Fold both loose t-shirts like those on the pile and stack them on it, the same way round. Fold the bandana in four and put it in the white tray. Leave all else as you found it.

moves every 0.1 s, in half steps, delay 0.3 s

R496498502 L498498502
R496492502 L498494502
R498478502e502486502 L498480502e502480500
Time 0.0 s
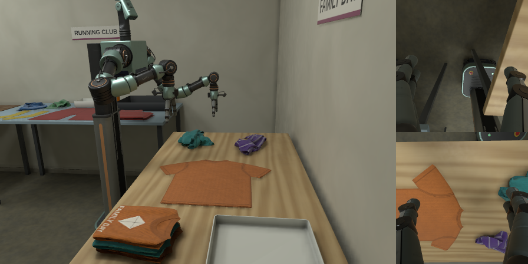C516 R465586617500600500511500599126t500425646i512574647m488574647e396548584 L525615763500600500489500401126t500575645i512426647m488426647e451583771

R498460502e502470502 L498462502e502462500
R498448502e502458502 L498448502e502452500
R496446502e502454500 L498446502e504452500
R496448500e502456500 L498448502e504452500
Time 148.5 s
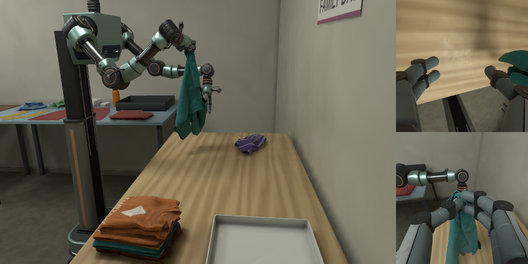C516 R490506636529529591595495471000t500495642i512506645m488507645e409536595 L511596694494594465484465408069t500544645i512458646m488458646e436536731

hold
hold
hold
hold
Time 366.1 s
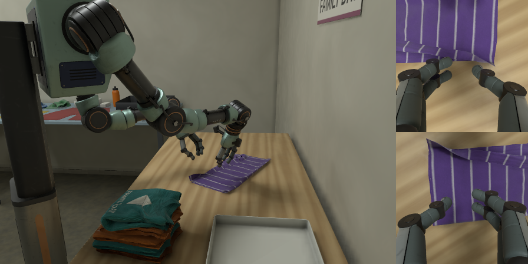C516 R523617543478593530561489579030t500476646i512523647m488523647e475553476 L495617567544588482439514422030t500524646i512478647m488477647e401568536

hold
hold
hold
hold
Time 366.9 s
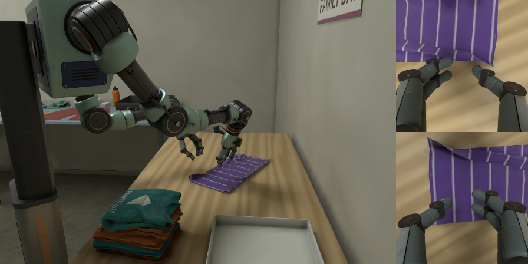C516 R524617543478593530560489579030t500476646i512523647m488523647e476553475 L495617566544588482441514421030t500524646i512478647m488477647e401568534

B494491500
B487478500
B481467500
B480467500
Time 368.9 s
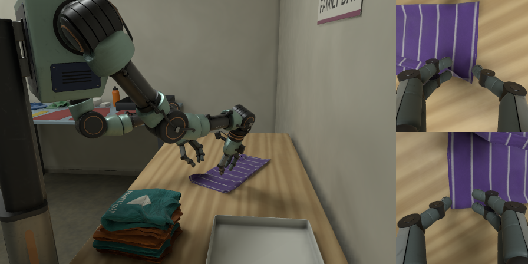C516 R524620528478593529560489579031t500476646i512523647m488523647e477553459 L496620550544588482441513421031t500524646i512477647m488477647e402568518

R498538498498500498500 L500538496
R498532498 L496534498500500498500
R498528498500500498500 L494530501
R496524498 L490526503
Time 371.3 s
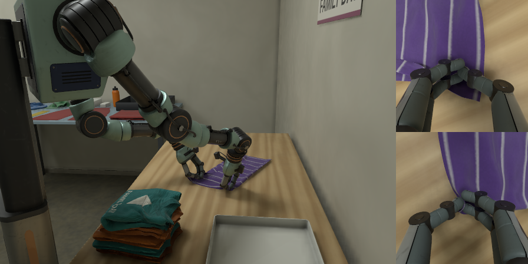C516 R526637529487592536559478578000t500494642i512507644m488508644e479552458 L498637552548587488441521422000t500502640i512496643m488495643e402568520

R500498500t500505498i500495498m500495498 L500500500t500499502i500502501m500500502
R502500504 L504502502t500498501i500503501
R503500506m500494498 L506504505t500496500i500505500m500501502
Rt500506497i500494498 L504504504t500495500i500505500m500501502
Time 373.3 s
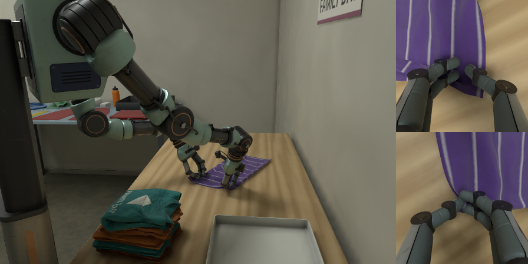C516 R527637530487592536559478578000t500495643i512505645m488507645e481551459 L498635553547587486441519422008t500513646i512488647m488488647e403568522

Rt500507498 L502498500496500504500t500509500i500490500m500490500
R498498498 L500498500496500504500
Rt500507497m500493497 L498500500
Ri500494498m500492497 L498502500
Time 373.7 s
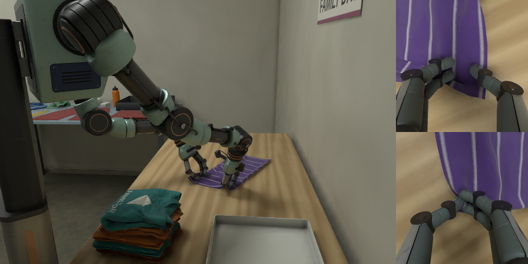C516 R527636530487592536559478578000t500495643i512505645m488507645e480551459 L499635554545587482440515421023t500521646i512481646m488481647e405567524

L498508498
L498510498t500499500m500501500
R496498496 Lt500495498i500503499m500503499
R496498496i500494497 L496504496502500500500t500490497i500507498m500507498
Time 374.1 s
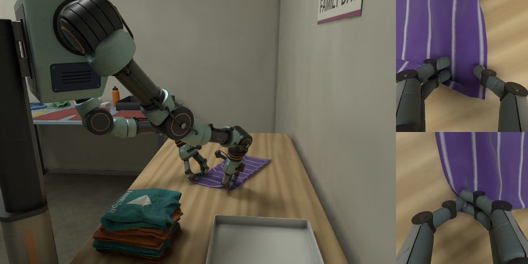C516 R527636530486592536559478578000t500496643i512505645m488507646e480551459 L499636554544588481440513421035t500526646i512474646m488474647e406567525

R496498496t500508497 L494504495504500498500t500483494i500513496m500513496
R497496494 L495502493t500477490i500518494m500518494
R493498491 L495500493504500496500t500480492i500516495m500517495
R491498489i500493497 L493498493504500496500t500489496i500510497m500511497
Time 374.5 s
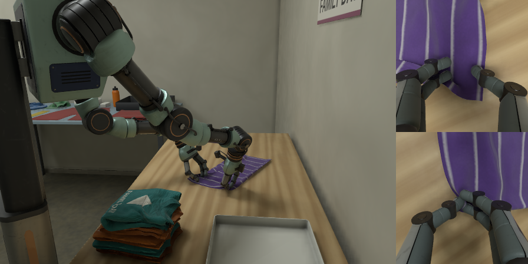C516 R526636530486592536559478578000t500495644i512505646m488507646e480551459 L499637553544588481440513421029t500523644i512476646m488477646e406566526

R489498489t500508496m500491496 L493496493504500496500t500499502i500503501m500504500
R489496489 L495496493504500496500t500505505i500499503m500499502
R491498489 L497498494504500496500t500507505i500496503m500496503
R491498489 L497500494504500496500t500505504i500498502m500498502
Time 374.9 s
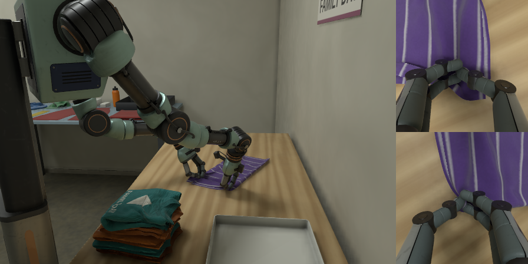C516 R526637528486592536559478578000t500496644i512505646m488507646e478553458 L498638552546587484440516421000t500501636i512493641m488493641e404567523

R491498489 L497498494504500496500t500502502i500500501
R491498489 L495498493t500498500i500502500m500501500
R493498491 L494500495t500496499i500504500m500503500
R495498493 L494500495t500496498i500504499m500504499
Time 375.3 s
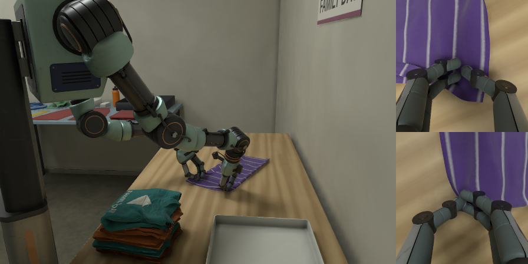C516 R524636526487592536559478578000t500496644i512505646m488507646e475556456 L498637551548587487441521422000t500507642i512490644m488491644e403568520

R494498495 Lt500496499m500504499
R496498496 Lt500496499i500504499m500505499
L494500495t500494498i500505498m500507498
R498498498 L493502491t500492496i500507497m500509497
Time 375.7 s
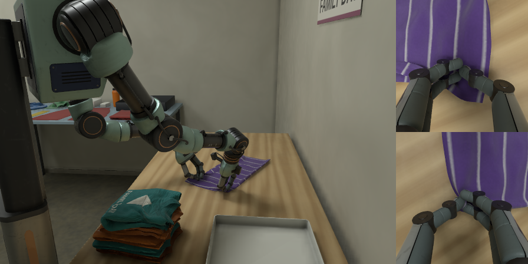C516 R523636525487592536559478578000t500496644i512505646m488507646e473557454 L497637550549586487441522422000t500504641i512493644m488492644e401568519

L493502491t500489494i500509496m500511496
Lt500488493i500511495m500512495
Lt500486492i500512494m500513494
L498502498500500500500i500512494m500513494
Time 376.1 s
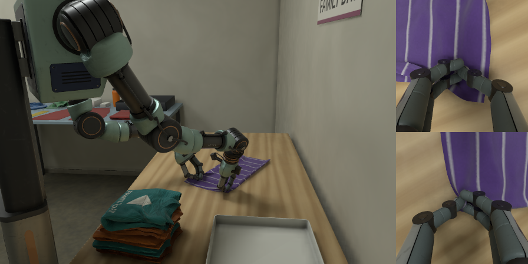C516 R522636524486592536559478578000t500496644i512505646m488507646e472558454 L496637550549586487441522422000t500502641i512495644m488494644e401568518

hold
Lt500487492m500513494
hold
L496496498t500492496i500508497m500509497
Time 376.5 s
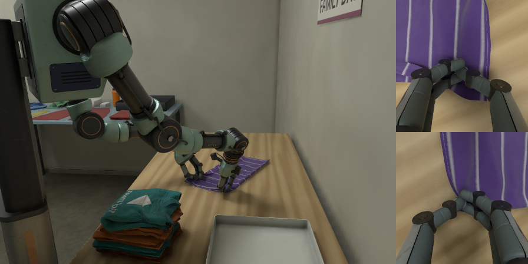C516 R522636524486592536559478578000t500496644i512505646m488507646e472558454 L496637550549586488441522422000t500500641i512496643m488496643e401568518

L496490498t500505502i500498501m500499501
L498486498t500513505i500492503m500492503
L500488498t500513504i500491503m500491502
L498492498498502500500t500513503i500490502m500490502
L496496496498502502500t500506501i500495501m500495501
L494498495498502504500t500507500i500493500m500493500
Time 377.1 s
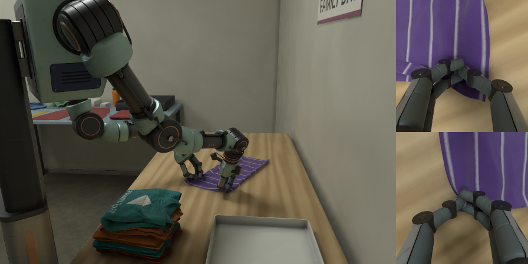C516 R522636524486592536559478578000t500496644i512505646m488507646e472558454 L496636549548587487441522422000t500503642i512495644m488495645e400569517

L493498493496502504500t500504500i500496500m500496500
L491498491496504502500t500507500i500492500m500492500
L489498491496504502500t500504500i500496500m500496500
L489498491498502504500t500507500i500493500m500492500
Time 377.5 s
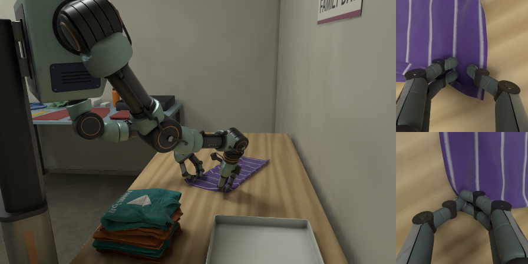C516 R522636524486592536559478578000t500496644i512505646m488507646e472558454 L495635549547587486440520423014t500516645i512485647m488485647e400568517

L491498491498502504500t500504500i500496500m500496500
L493500491496504504500t500507500i500492500m500492500
hold
L498502498t500504500i500496500m500496500
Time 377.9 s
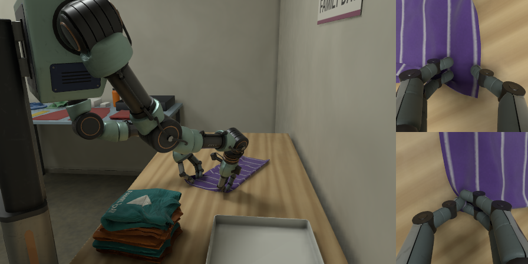C516 R522636524486592536559478578000t500496644i512505646m488507646e472558454 L494635547545587482438517423027t500523645i512479647m488479647e400569518

L496506498
L498510498
L498510500
L498510500500500500500
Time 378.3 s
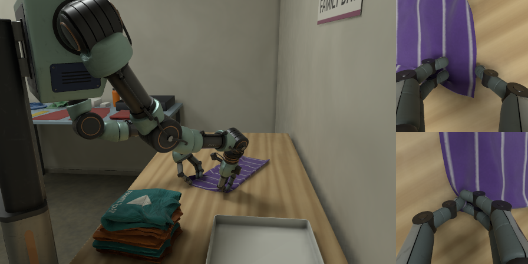C516 R522636524486592536559478578000t500496644i512505646m488507646e472558454 L493636546543588480436514424041t500529645i512471647m488472647e400569518

hold
Lt500501501
hold
Lt500502501
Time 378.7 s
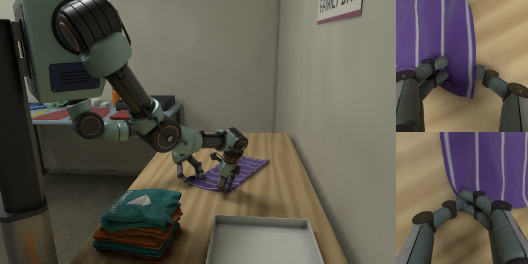C516 R522636524487592536559478578000t500496644i512505646m488507646e472558454 L493637546544588479436514424041t500529645i512471647m488471647e400568519

R500494500502502500500
R500480500505506507500
R498470500509508513500
R498466500510510515500 Lt500502502
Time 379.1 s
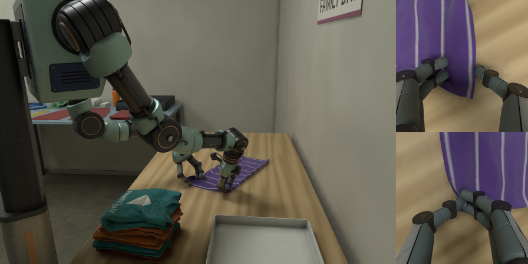C516 R522636524486592536559478578000t500496644i512505646m488507646e473558454 L493637546543588479436513424041t500529645i512471647m488471647e401568519

R496470500508508515500
R496470502509506513500
R498468504511502511500
R494472501511500509500
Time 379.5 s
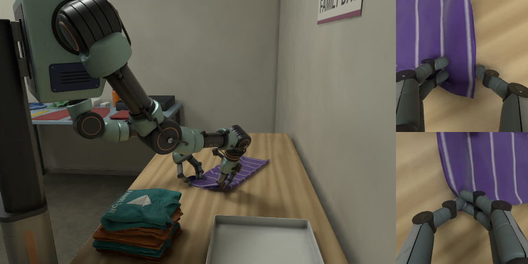C516 R522631524482589542565479573000t500496644i512505646m488507646e473559452 L493637546543588479436513424041t500530645i512471647m488471647e401568519

R494472503509500509500
R491474505509502511500
R493476507509502509500
R494486503
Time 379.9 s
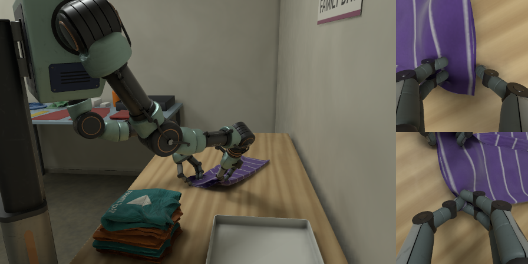C516 R521626525477585547568479571000t500496644i512505646m488507646e473560450 L493636546543588479436513424041t500530646i512471647m488471647e401568519

R498496502502500502500
hold
Lt500503500
hold
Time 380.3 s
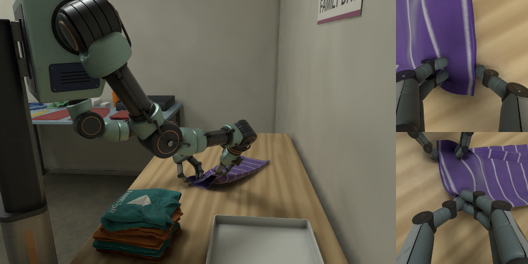C516 R520621526472580553570479568000t500496644i512505646m488507646e473560449 L493636546543588479436513424041t500530646i512471647m488471647e401568519

hold
R500500498
hold
Lt500502501
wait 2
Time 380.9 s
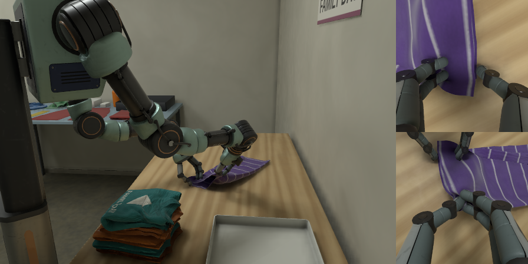C516 R520621526472580553570480569000t500496644i512505646m488507646e474560449 L493637546543588479436513424042t500530645i512471647m488471647e401568519

R502510498506506499500
R504522496510512499500 L498508498t500502502
R505528492512514499500 L498506498
R505526494514516500500 L498502498
R505528494514516500500 L498496498
R504526496514516500500 L498488498
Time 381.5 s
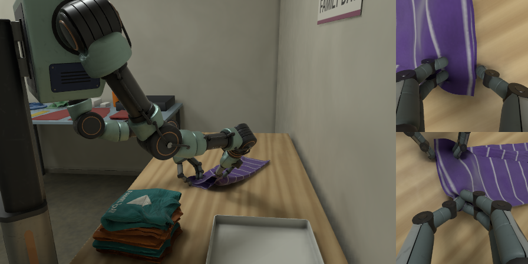C516 R520623526474578557573477565000t500496644i512505646m488507646e473561447 L493637546543588479436513424042t500530645i512471647m488471647e401568519

R503526494514516498500 L498476498t500501500
R501526494514516498500 L496468500t500499499
R500514496 L496476500
R500504498
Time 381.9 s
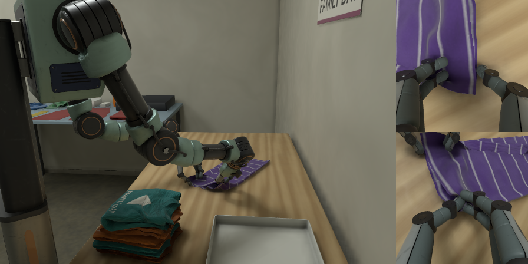C516 R522628525480573565578472556000t500496644i512505646m488507646e471563442 L493636546543588479436513424043t500531647i512471647m488471647e400569518

Lt500499499
hold
hold
L498498498
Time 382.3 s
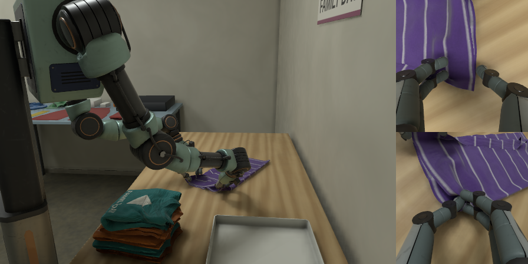C516 R522633525486568572582467546000t500496644i512505646m488507646e469564440 L493631546543588480436514424042t500531646i512471647m488471647e400569517

R494496497 L498498496
R494496499
hold
hold
